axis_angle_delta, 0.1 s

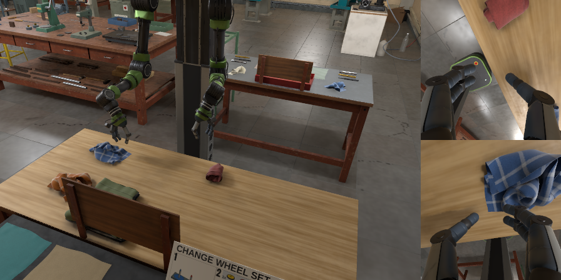R 540 -135 906, 3 6 -100, -17 -98 -7, 42, tips 0 -30 146, 12 29 147, -12 29 146. L 416 274 973, 0 0 -100, 87 -50 0, 52, tips 0 35 145, 12 -34 146, -12 -35 146. Base. Camera 1743 806 1832, -80 -29 -53, -36 93 3

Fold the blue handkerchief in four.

right position: -0.1 0.6 -0.3; rotation: -0.15 0.08 0.99 8.8; gripper: 4.2; thumb: 0.0 0.0 0.0; index: 0.0 0.1 0.0; middle: 0.0 0.0 0.0
left position: 0.0 0.0 0.0; gripper: 5.2; thumb: 0.0 0.0 0.0; index: 0.0 0.0 0.0; middle: 0.0 0.0 0.0
